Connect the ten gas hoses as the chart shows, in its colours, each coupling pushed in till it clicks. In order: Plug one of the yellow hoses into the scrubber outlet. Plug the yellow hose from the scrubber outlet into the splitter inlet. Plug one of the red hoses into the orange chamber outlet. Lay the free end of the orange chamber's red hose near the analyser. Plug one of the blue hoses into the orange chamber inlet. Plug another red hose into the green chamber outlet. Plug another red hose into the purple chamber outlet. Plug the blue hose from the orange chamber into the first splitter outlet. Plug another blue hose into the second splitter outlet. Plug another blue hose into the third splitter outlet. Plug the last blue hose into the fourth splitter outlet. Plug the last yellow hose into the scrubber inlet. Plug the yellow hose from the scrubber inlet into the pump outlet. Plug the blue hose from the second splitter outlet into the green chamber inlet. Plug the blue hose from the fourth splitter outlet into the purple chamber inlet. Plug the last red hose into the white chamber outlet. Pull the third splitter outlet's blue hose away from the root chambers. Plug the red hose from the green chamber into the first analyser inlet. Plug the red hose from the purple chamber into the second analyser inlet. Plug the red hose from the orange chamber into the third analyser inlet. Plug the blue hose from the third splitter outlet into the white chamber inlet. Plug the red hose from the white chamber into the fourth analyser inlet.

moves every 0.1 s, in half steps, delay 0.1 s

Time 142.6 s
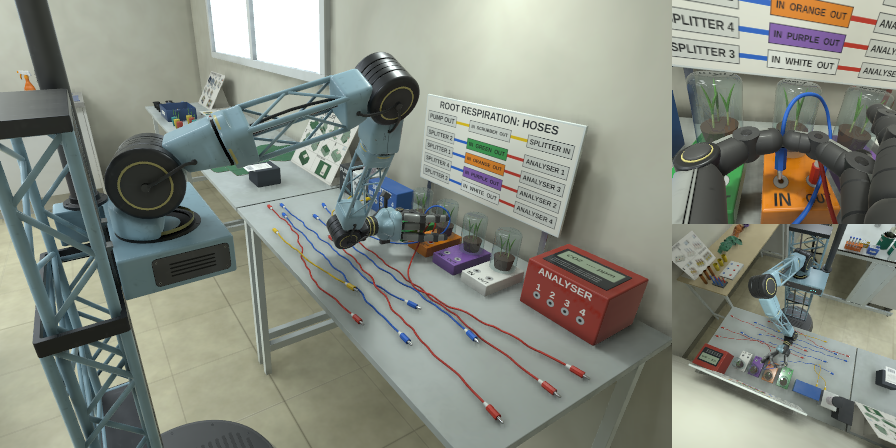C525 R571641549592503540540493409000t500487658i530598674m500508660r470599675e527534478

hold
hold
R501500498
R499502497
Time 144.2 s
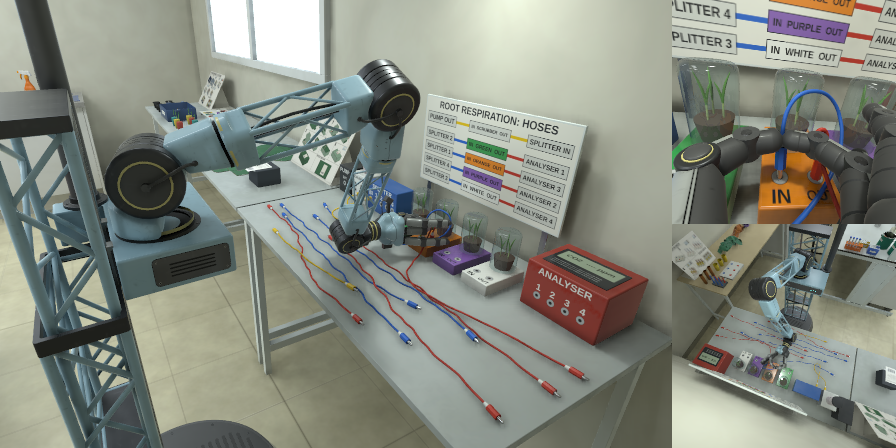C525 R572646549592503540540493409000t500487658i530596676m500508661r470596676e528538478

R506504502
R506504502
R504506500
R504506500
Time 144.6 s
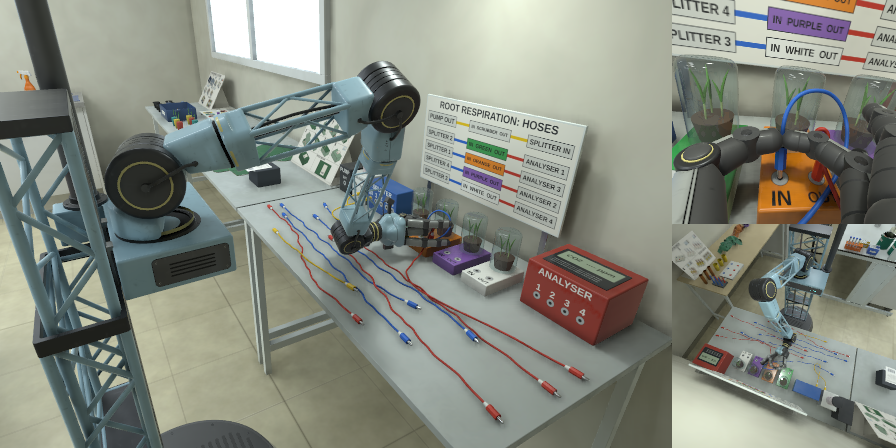C525 R573646550591503540540493409000t500487658i530596676m500508661r470596676e528539478

R500500500
hold
hold
R501500498
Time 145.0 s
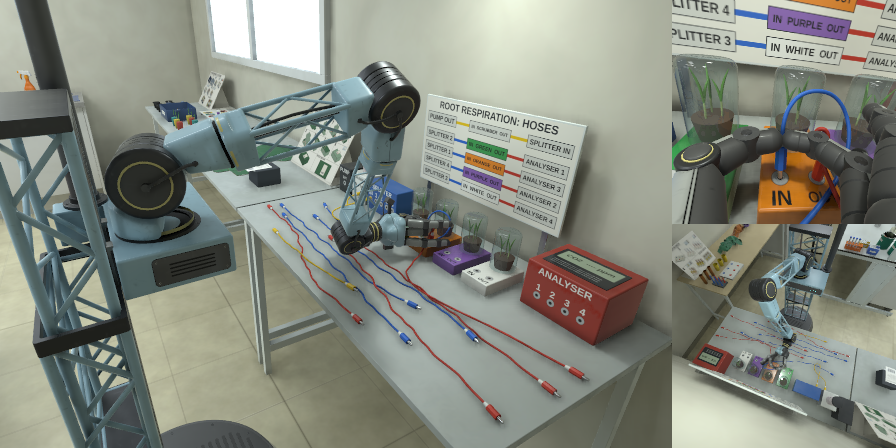C525 R573646550592504540540493409000t500487658i530596676m500508661r470596676e528538478

hold
hold
hold
hold
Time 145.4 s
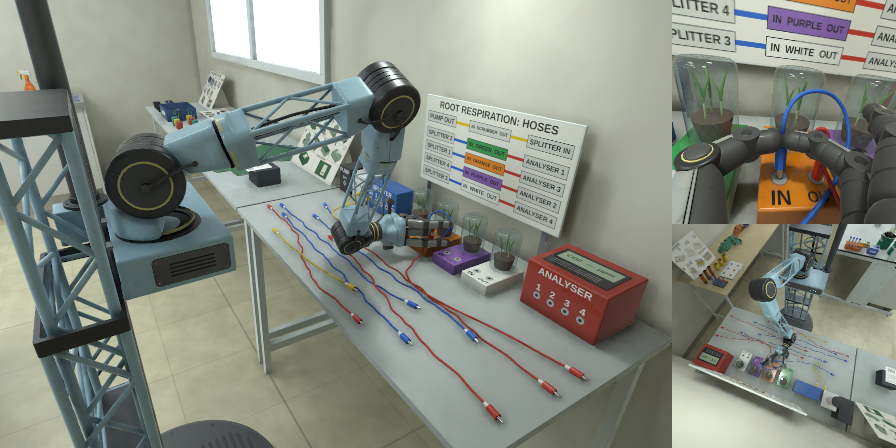C525 R573646550591504540540493409000t500487658i530596676m500508661r470596676e528538478

R495502496
R490502492
R487502488
R487504488t500513492i500499501m500481487r500499501
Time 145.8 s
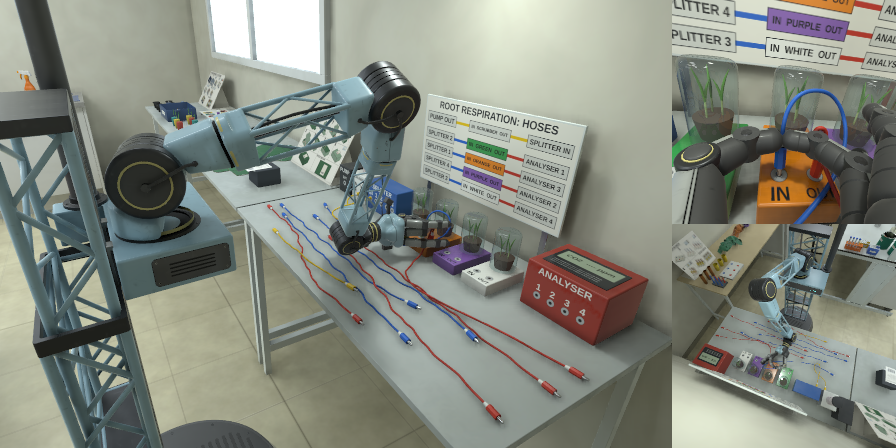C525 R572646548591503540540493409000t500486659i530596676m500508661r470596676e528538478

R490508492
R493512495
R496512498
hold
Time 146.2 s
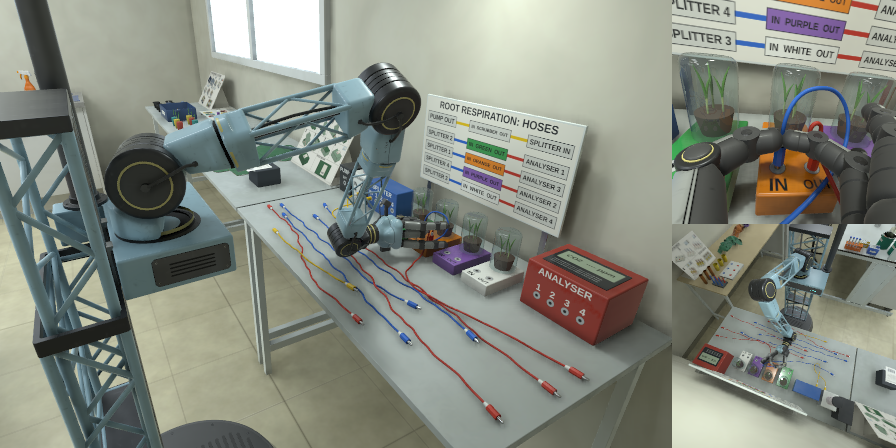C525 R571647548591503540540493409000t500487659i530595677m500508661r470595677e528539478

hold
hold
R493510495
R491516494
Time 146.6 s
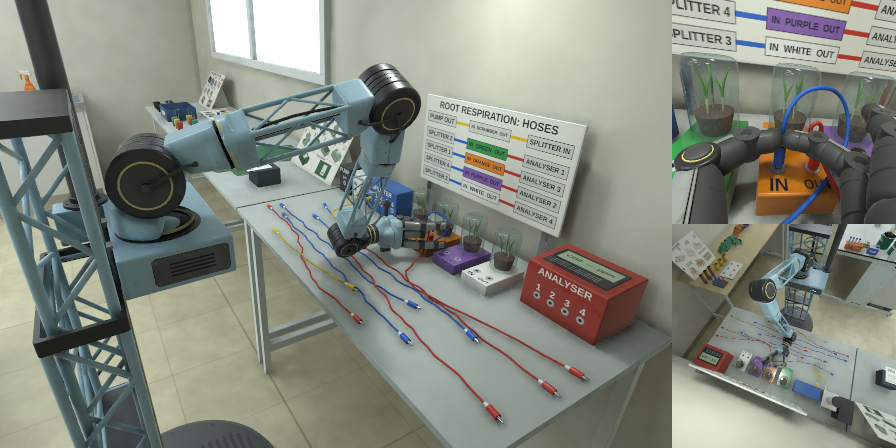C525 R570647547592503540540493409000t500486659i530595677m500508661r470595677e528540478

R493520495
R494522498
R496524498
R496524498
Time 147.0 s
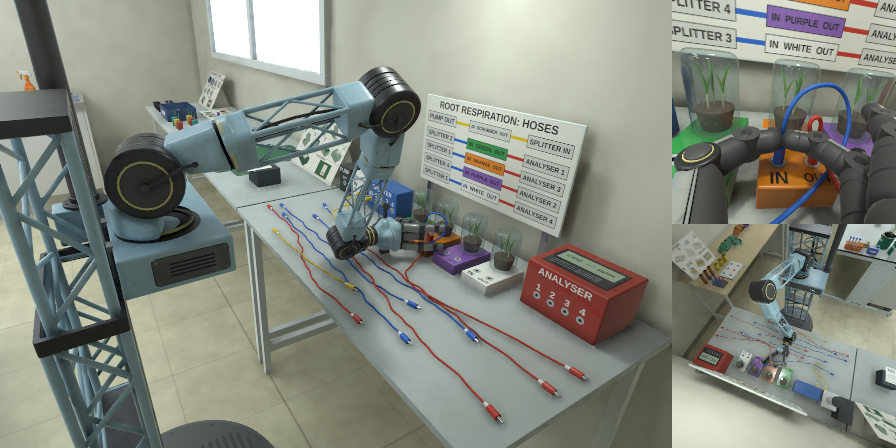C525 R570649547592502540540493409000t500486659i530595677m500508661r470595677e528542478

hold
hold
R497520497
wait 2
R499510497
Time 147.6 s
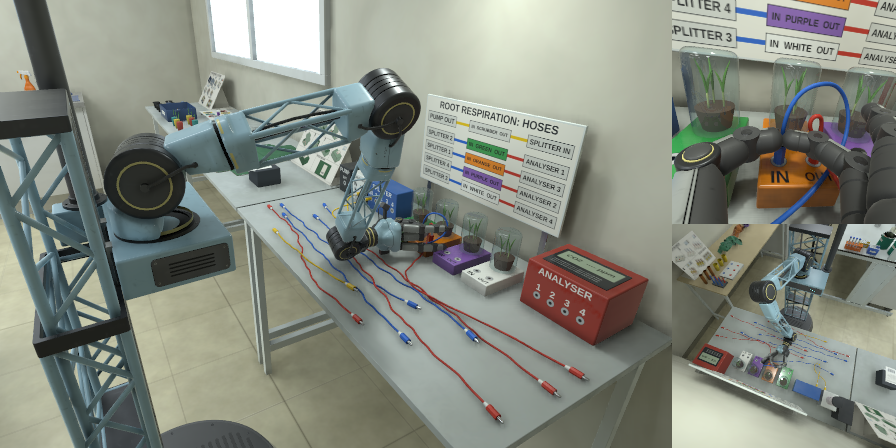C525 R570649547592502540540493409000t500486659i530595677m500508661r470595677e528542478

R501502498r500501499
Rt500509493i500508496m500487490r500508496
Rt500499497i500520488m500501496r500517491
R500502500t500493499i500521487m500510499r500527482
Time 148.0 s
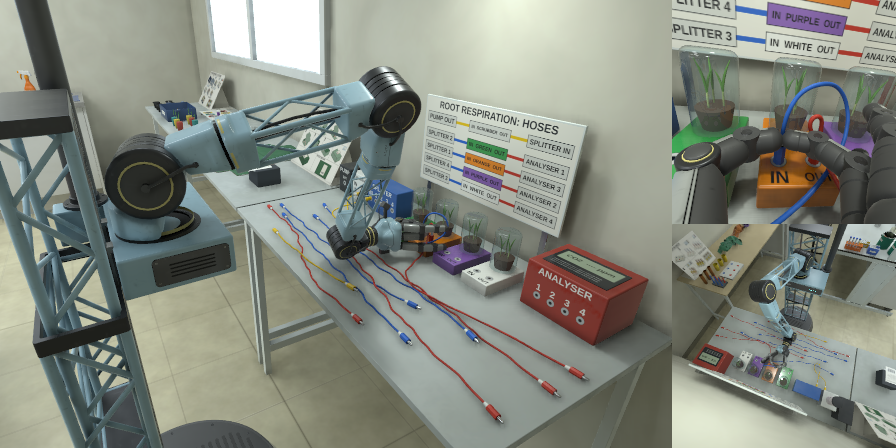C525 R570649547591503540540493409000t500486659i530603673m500508660r470603673e528541478

R498502499t500492499i500516489m500512500
Rt500492500i500514489m500513502r500512490
Rt500496500m500510501r500508493
Rr500505496
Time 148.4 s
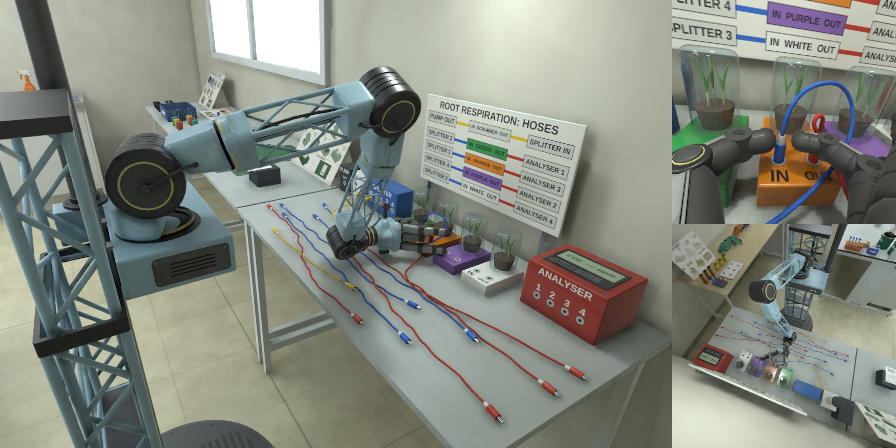C525 R570649547591503540540493409020t500478658i530623659m500521660r470621660e528541478

Rr500504496
Rr500501499
Rm500501500
Rm500500501
Rm500499501
R497500497t500499500m500500501
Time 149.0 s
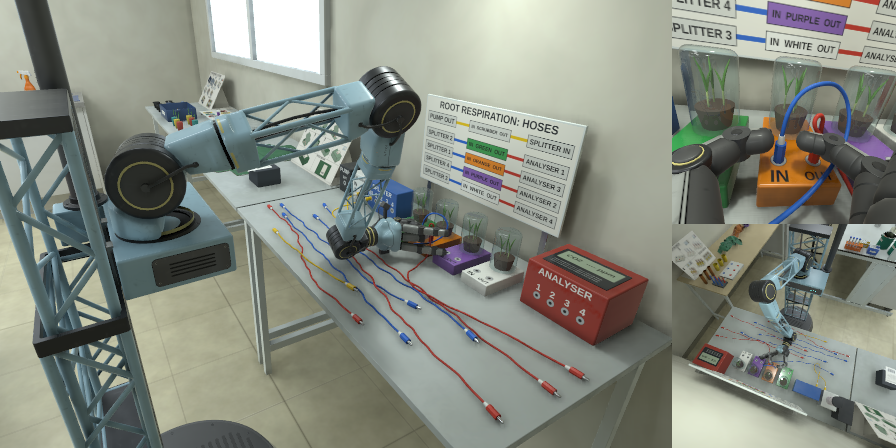C525 R570649547591503540540493409022t500478658i530625657m500523660r470625657e528541478

R480496490
R458494481
R435492474499500502500t500499500m500500499
R418490467498500506500m500499499
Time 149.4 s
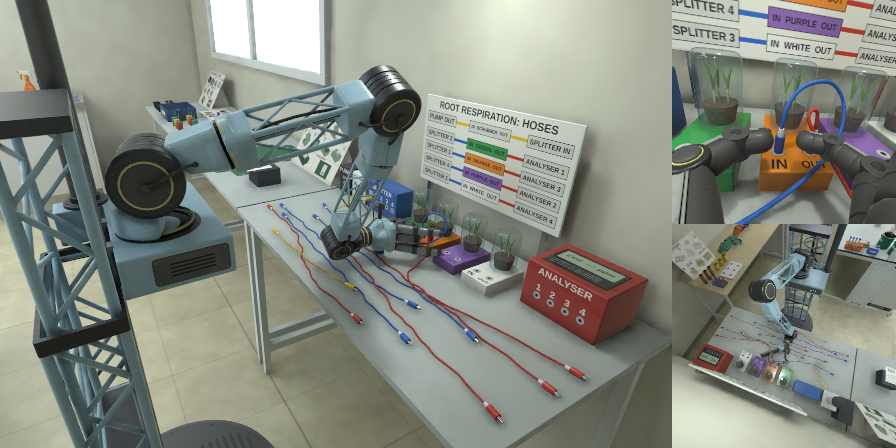C525 R562648544591504540541493409023t500477658i530625657m500523661r470625657e528540478

R407488464491500522500
R396484464483500541500m500499500
R389478464477500551500
R389474464476500555500
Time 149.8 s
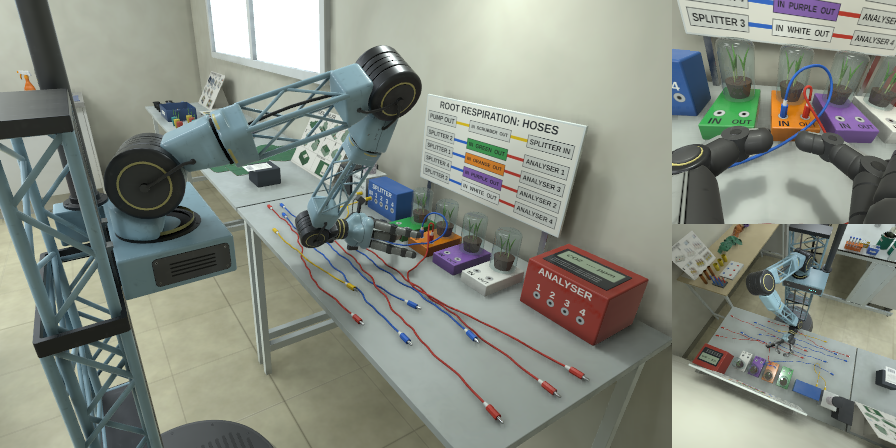C525 R540645536587531539542494410022t500476658i530625657m500522660r470625657e525525472

R412462471477500551500e463376420
R439450480479500547500e467390390
R457444485479500546500e465402378
R468442489481498542500e461412383
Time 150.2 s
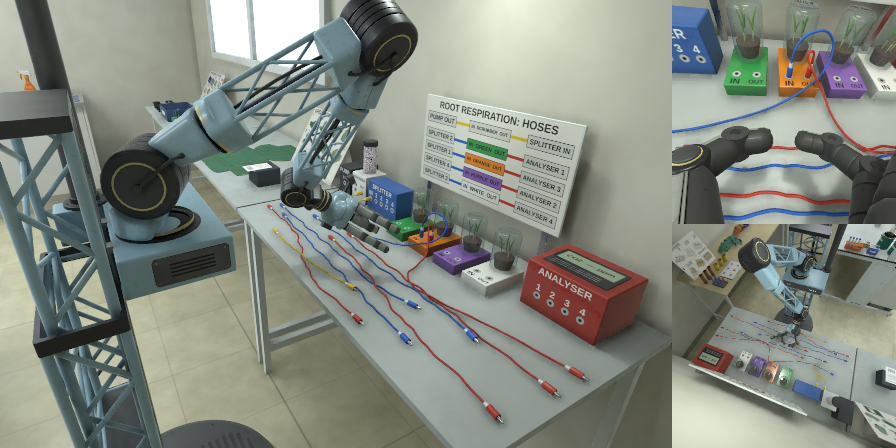C525 R525637530571563530543494410022t500476658i530625657m500522660r470625657e519502453

R476442495484498539500e456422396
R481444494484498539500e443418423
R483448495486498535500e433416451
R485456500489498528500
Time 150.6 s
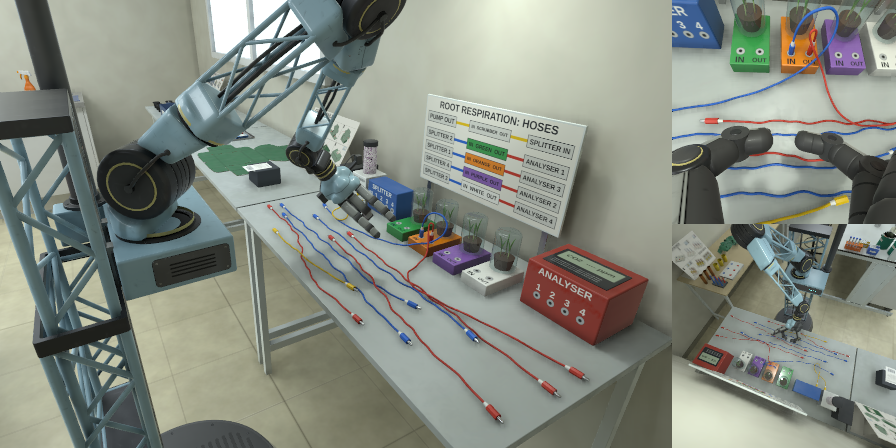C525 R520626528552582522545495411022t500476658i530625657m500522660r470625657e508486437

R492474503495498517500
R499490502
hold
hold
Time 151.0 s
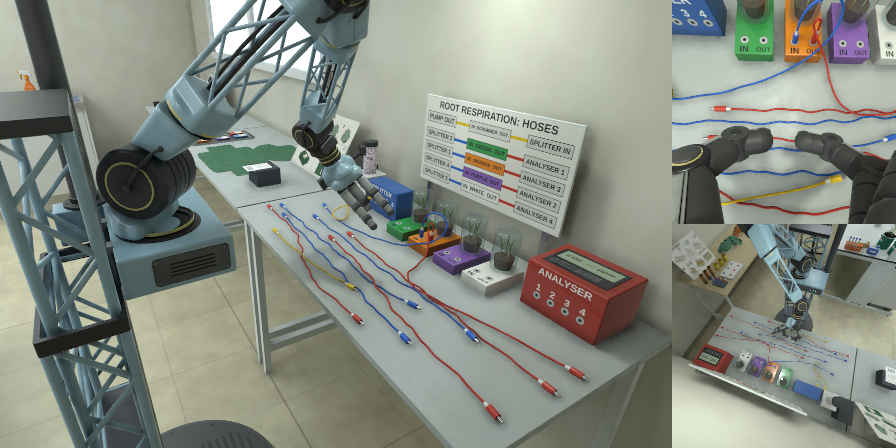C525 R519623528546586521546497411022t500476658i530625657m500522660r470625657e503480435

hold
R499502502499502502500
R498510514501514509500
R496520531504526517500
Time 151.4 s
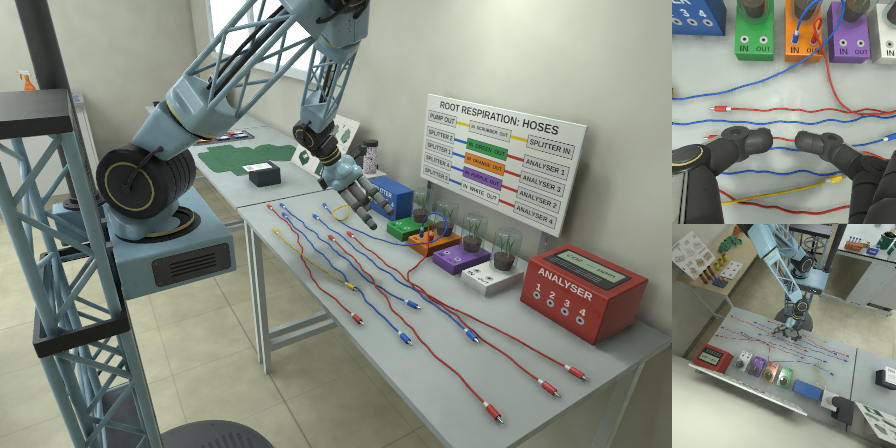C525 R519624530545587519542498409022t500476658i530625657m500522660r470625657e504481437

R495530543505540524500
R495536550508550527500e545556544
R493540553508556529500e549564544
R493540553507556531500
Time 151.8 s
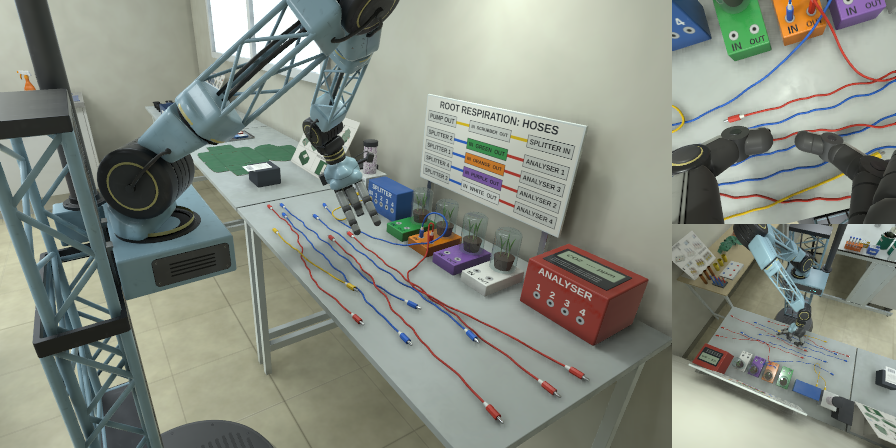C525 R517631539532594510508508401022t500476658i530625657m500522660r470625657e513492445

R493538553505556530500
R494538552504556527500
R495538550504558527500
R493536549504558527500
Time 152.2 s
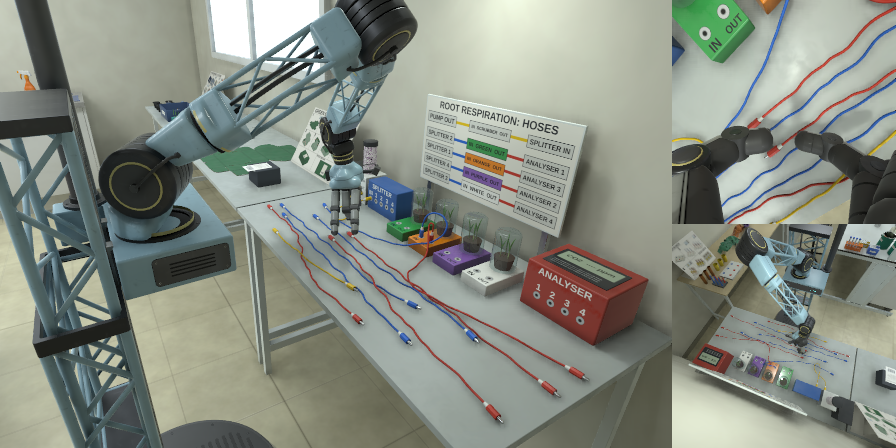C525 R515640550515599503464509407022t500476658i530625657m500522660r470625657e520505454

R494536547504558527500e531568525
R496538548502556527500
R497540544500554526500
R496540537502548522500
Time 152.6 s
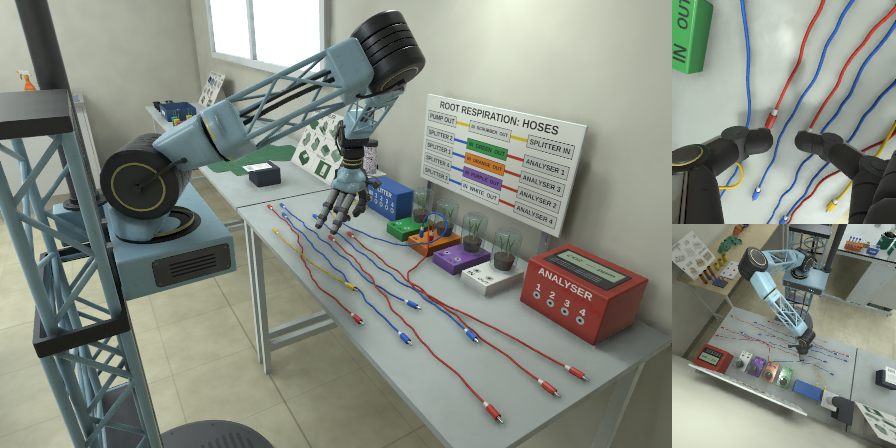C525 R514648560496600502428498430022t500476658i530625657m500522660r470625657e526519460

R495544522501528513500
R499544508
R499528502
R500510500
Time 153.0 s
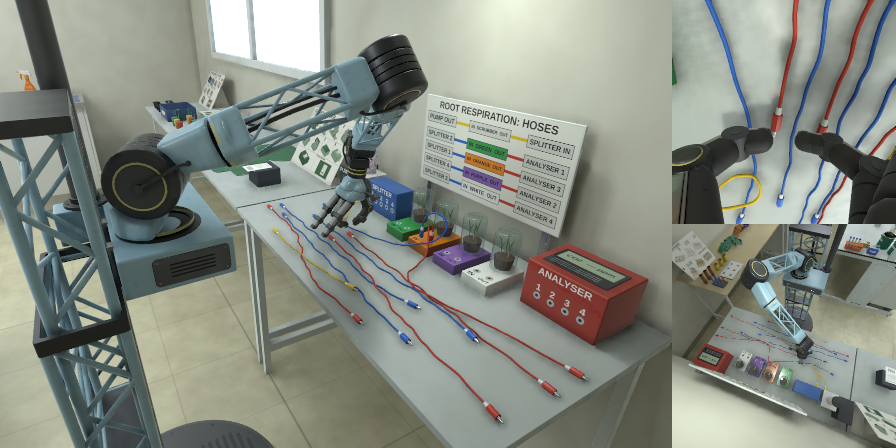C525 R513656564490599503420494440022t500476658i530625657m500522660r470625657e528526464

hold
hold
R500500500
R501504498500504500500
R503506497500506500500
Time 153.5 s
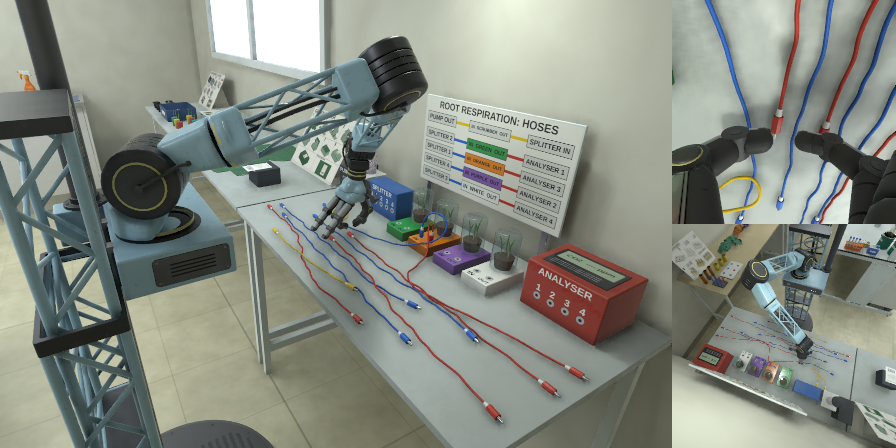C525 R513656564490599503420494440022t500476658i530625657m500522660r470625657e528526463

R504508495500508500500
R504508495502508501500
R504508495502508501500
R504508495501506498500
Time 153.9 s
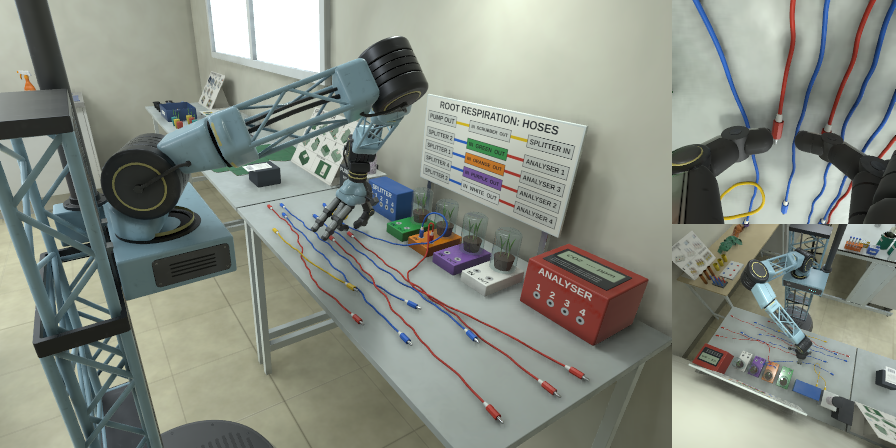C525 R514658563490599504417494445022t500476658i530625657m500522660r470625657e528527463

R504510495501506498500
R504510495500508500500
R506510496500508500500
R506508496500506500500
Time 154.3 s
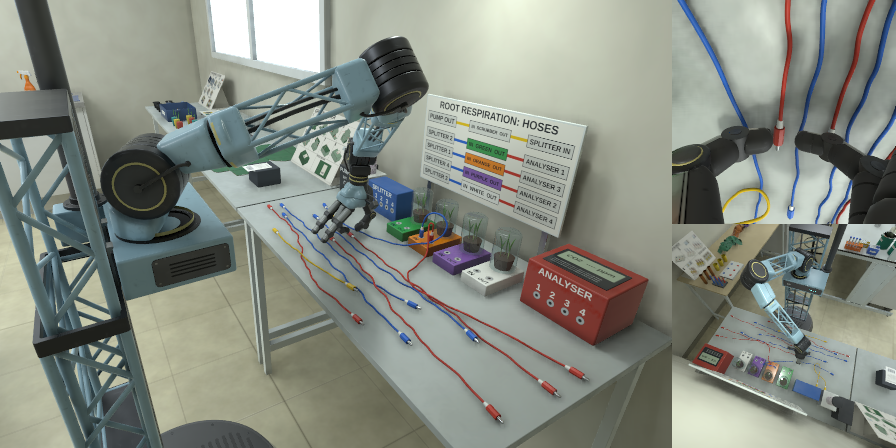C525 R515660562491599505414495449022t500476658i530625657m500522660r470625657e528527463

R502508496500504500500
R502510496
R501510498
R500508500
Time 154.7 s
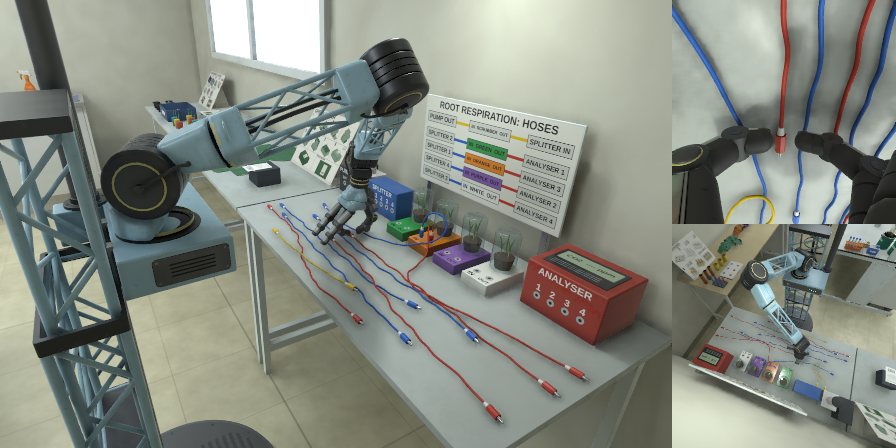C525 R516662561491599505413495451022t500476658i530625657m500522660r470625657e529528463

R500508500
R500508500
R500506500
R500506500
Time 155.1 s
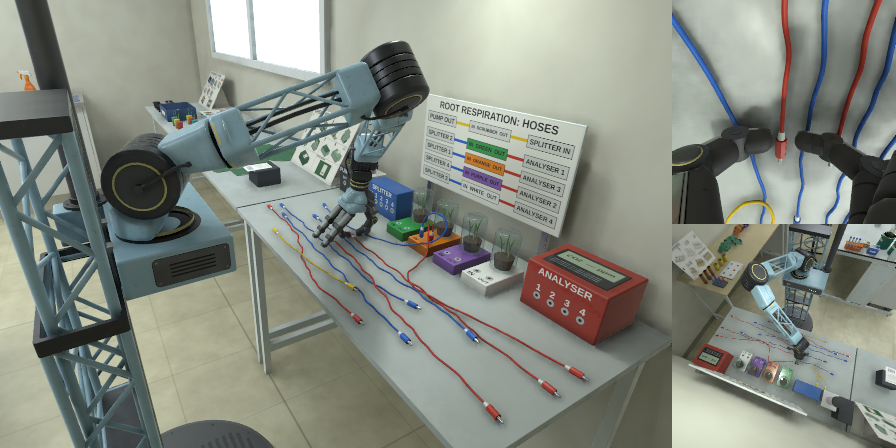C525 R516664561491599505413495451022t500476658i530625657m500522660r470625657e529529463

R500506500
R500506500
R500506500
R498506499
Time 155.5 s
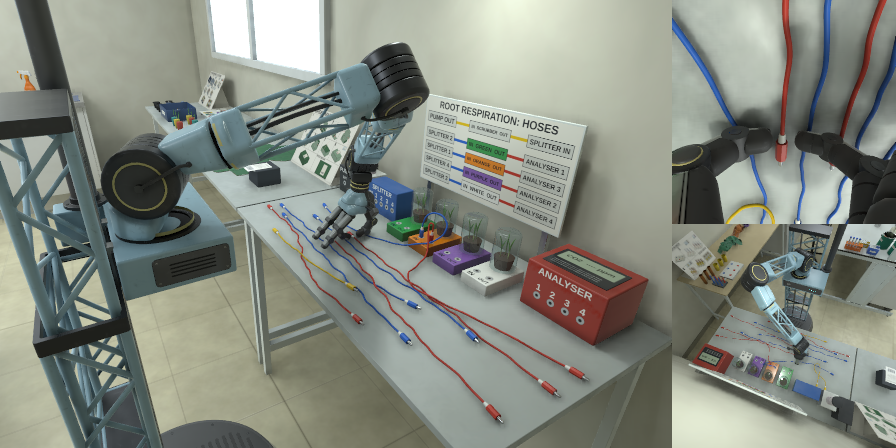C525 R516665561491599505413495451022t500476658i530625657m500522660r470625657e529529464

R500506500
R500500500
hold
hold
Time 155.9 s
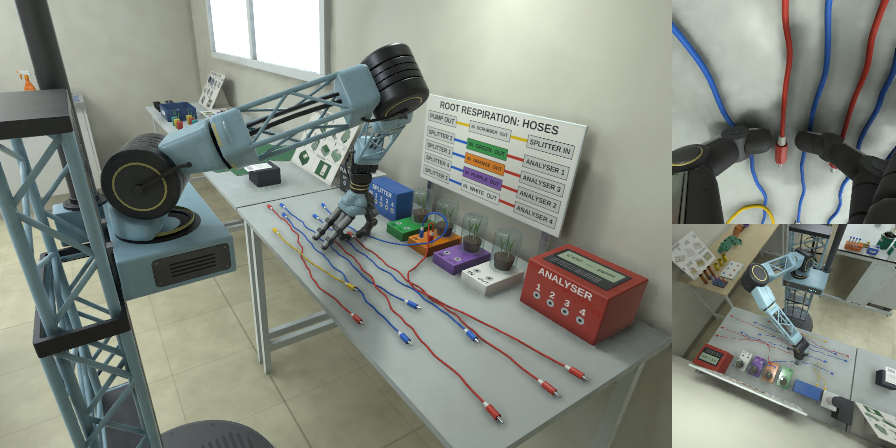C525 R516665561491599505413495451022t500476658i530625657m500521660r470625657e529529464

hold
hold
Rt500500501
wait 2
Rt500501500
Rt500505500m500496501
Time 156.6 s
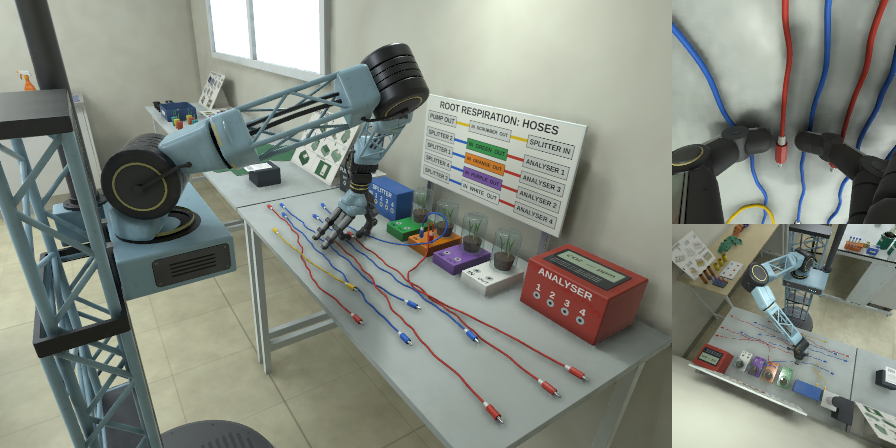C525 R516665561491599505413495451022t500476658i530625657m500521660r470625657e529529464

Rm500495500
Rt500505500m500495500
Rt500504500m500495500
Rt500504500m500495500
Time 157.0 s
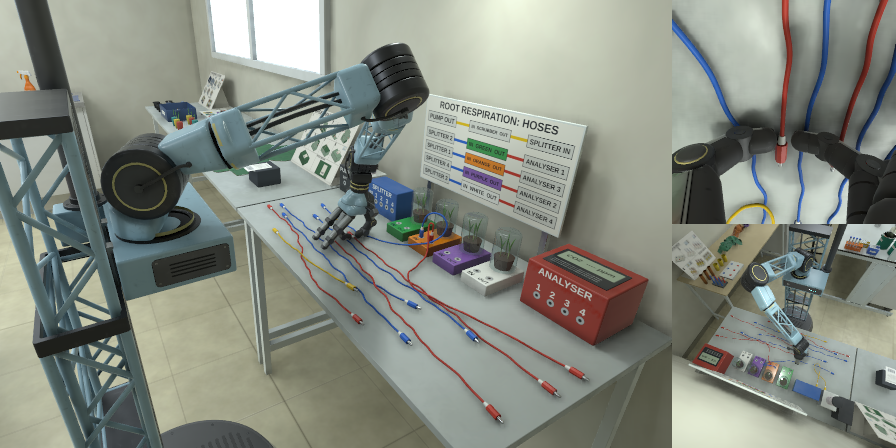C525 R516665561491599505413495451012t500481658i530625657m500517660r470625657e529529464

Rm500495500
Rt500504499m500495500
Rt500504499m500495500
Rt500504499m500495500
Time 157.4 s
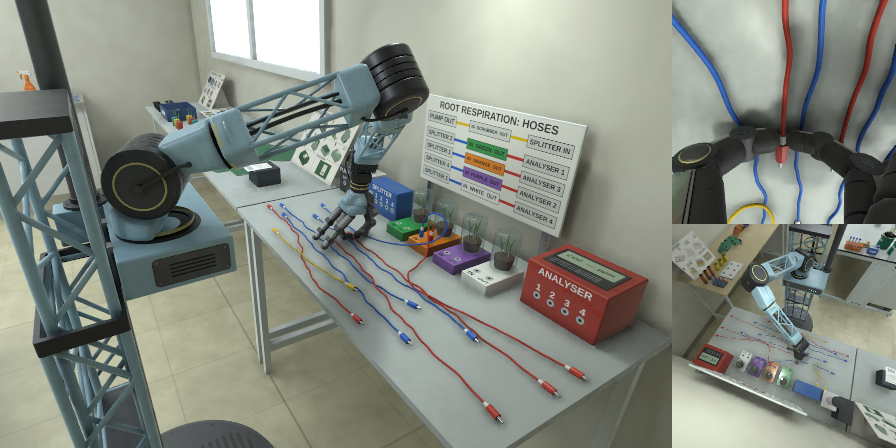C525 R516665561491599505413495451004t500485658i530625657m500511660r470625657e529529464

R500502500t500499500m500498500
Rt500503498i500498502m500495497r500498502
Ri500495504m500494497r500496503
R500500500i500494505r500496503
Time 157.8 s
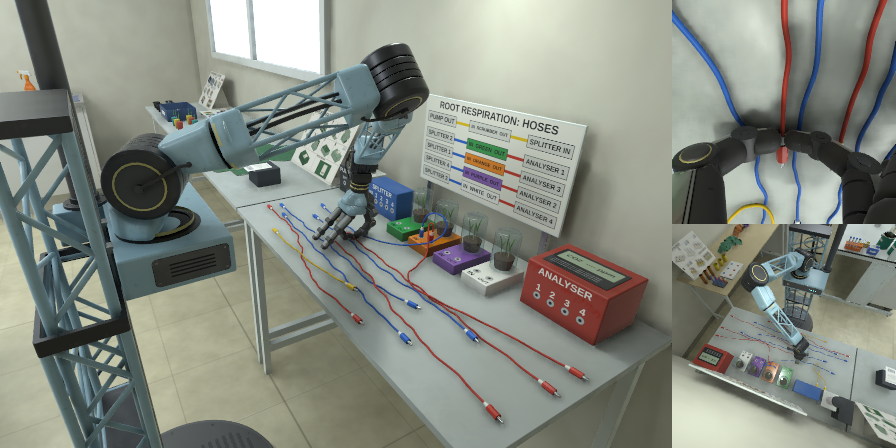C525 R516665561491599505413495451000t500486658i530623658m500509659r470623659e529529464

R500494500i500494505r500497503
R500488500t500503498i500495504m500495497r500494504
R500484500t500504498i500495504m500494497r500493505
R500474500t500505498i500495504m500493496
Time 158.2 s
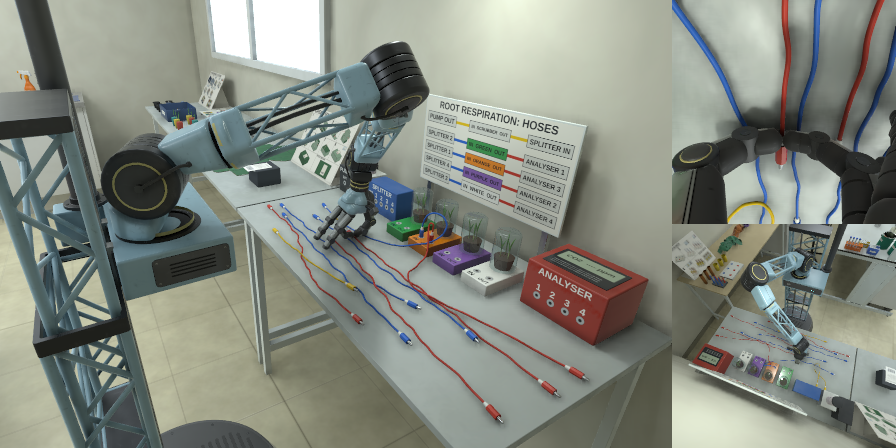C525 R516663561491599505413495451000t500486658i530616664m500509660r470616664e529528463

R500464500i500495503m500492496r500496503
R500470500t500506497i500496503m500491495r500496503
Ri500496502m500490495r500495503
Rt500507496i500496502m500489494r500496503
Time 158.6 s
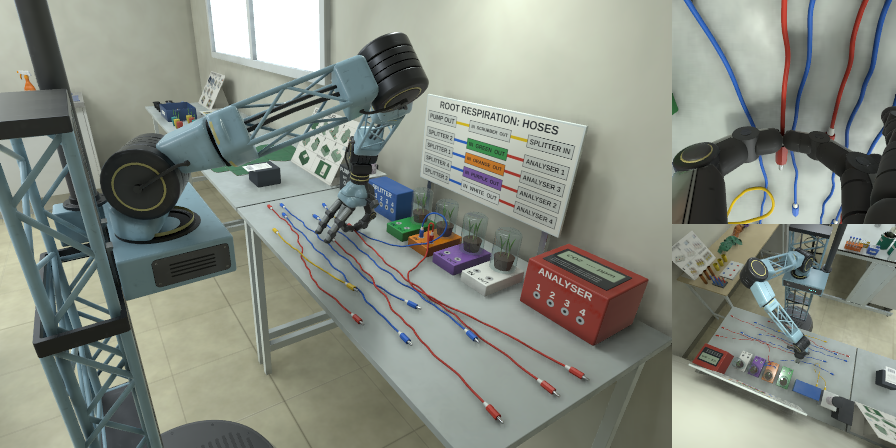C525 R516658561491599505413495451000t500486658i530611668m500509660r470611667e528525462

R500500500i500496502r500496503
Rt500508496i500497502m500488493r500496502
R500496500499498497500
R504492500493488486500t500509495i500497502m500486492r500497502
